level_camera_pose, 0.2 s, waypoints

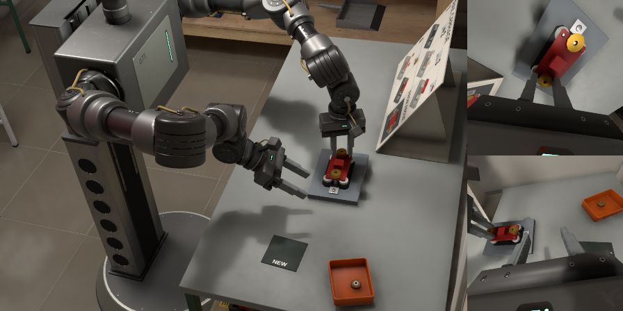R 49 1148 1121, 80 59 -14, -17 -1 -99, 60. L 163 1203 1285, 0 100 -1, -100 0 -6, 31. Base. Camera 1268, -7 68 73, 99 10 0
R512787530580559486483499401060 L541801571500600499400500494031 B500500500

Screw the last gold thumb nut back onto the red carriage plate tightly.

L541801571500600500416499447031 B501500500
